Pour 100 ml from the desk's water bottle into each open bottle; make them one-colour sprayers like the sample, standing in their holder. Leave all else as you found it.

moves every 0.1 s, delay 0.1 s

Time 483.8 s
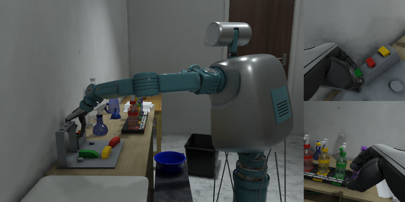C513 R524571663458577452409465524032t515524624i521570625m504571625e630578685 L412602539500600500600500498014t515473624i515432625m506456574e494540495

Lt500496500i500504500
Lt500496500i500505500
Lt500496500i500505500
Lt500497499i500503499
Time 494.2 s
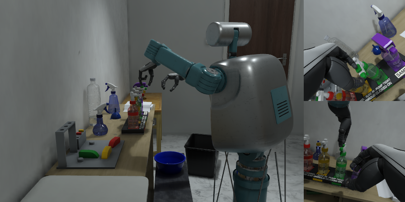C513 R524571663458577452409465524032t515524624i521570625m504571625e630578685 L489561649495600498600505494016t515475624i515431625m506457573e504511576

hold
hold
hold
hold
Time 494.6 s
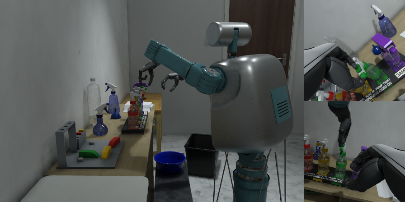C513 R524571663458577452409465524032t515524624i521570625m504571625e630578685 L489561649495600498600505494017t515476624i515431625m507457574e504511576

hold
hold
hold
hold
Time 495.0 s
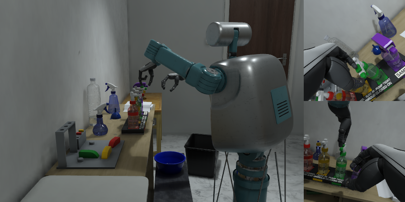C513 R524571663458577452409465524032t515524624i521570625m504571625e630578685 L489561649495600498600505494017t515476624i515431625m507457574e504511576

hold
hold
L500503500
L500507500
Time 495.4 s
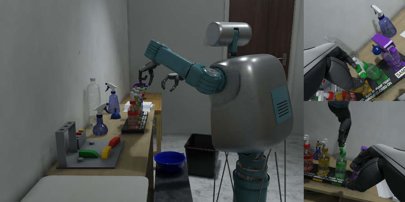C513 R524571663458577452409465524032t515524624i521570625m504571625e630578685 L489561649495600498600505494017t515476624i515431625m507457574e504511576

L500510500
L500513500
L500515500
L500517500
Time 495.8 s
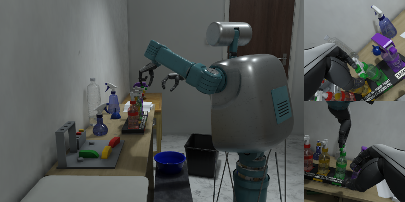C513 R524571663458577452409465524032t515524624i521570625m504571625e630578685 L489562649493600500600507494016t515476624i515433624m507457574e504512576

L500517500i500497502
L500515500i499495502
L500510500
L500505500i499492503
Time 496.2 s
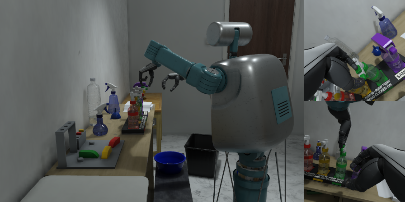C513 R524571663458577452409465524032t515524624i521570625m504571625e630578685 L489562649493600500600507494016t515476624i515434624m507457574e504512576

L499500499
L500497499i500495501
L499497500
Li500500499
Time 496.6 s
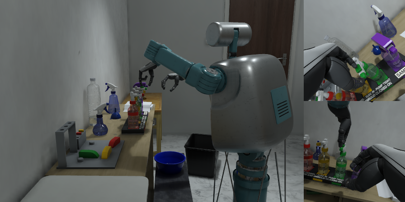C513 R524571663458577452409465524032t515524624i521570625m504571625e630578685 L489561649495600498600505494019t515476624i515427626m507457574e504511576

Li500503499
hold
L500500500i500502500
hold
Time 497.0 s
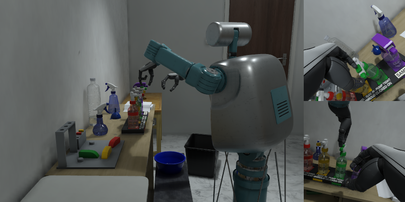C513 R524571663458577452409465524032t515524624i521570625m504571625e630578685 L489561649495600498600505494018t515476624i515430626m507457574e504511576

Li500501500
hold
hold
hold
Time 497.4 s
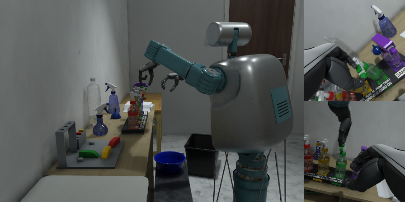C513 R524571663458577452409465524032t515524624i521570625m504571625e630578685 L489561649495600498600505494018t515476624i515430626m507457574e504511576

hold
hold
hold
hold
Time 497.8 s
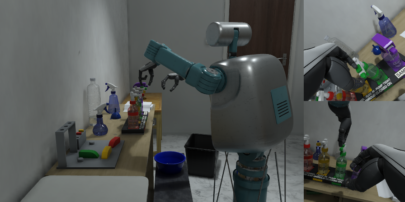C513 R524571663458577452409465524032t515524624i521570625m504571625e630578685 L489561649495600498600505494018t515476624i515430626m507457574e504511576

hold
hold
hold
hold
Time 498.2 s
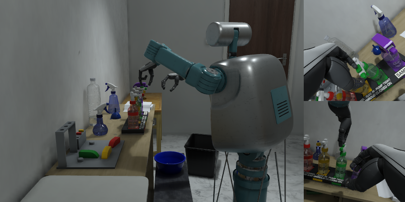C513 R524571663458577452409465524032t515524624i521570625m504571625e630578685 L489561649495600498600505494018t515476624i515430626m507457574e504511576

hold
hold
hold
hold
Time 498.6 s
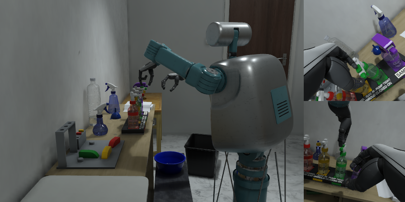C513 R524571663458577452409465524032t515524624i521570625m504571625e630578685 L489561649495600498600505494018t515476624i515430626m507457574e504511576

hold
hold
hold
hold
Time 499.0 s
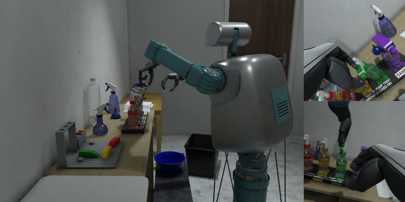C513 R524571663458577452409465524032t515524624i521570625m504571625e630578685 L489561649495600498600505494018t515476624i515430626m507457574e504511576

hold
hold
hold
hold
